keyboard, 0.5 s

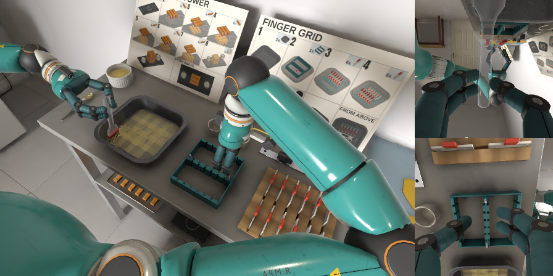R 72 481 324, -1 100 1, -51 0 -86, 33, tips 0 -26 146, 12 24 147, -12 24 147. L -229 425 428, 83 21 -51, 53 -2 85, 12, tips 0 16 145, 12 -13 146, -12 -13 146. Camera 594, 3 78 63, 100 -4 0

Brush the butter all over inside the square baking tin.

L> d43 r2 s26 k5 l8 x12
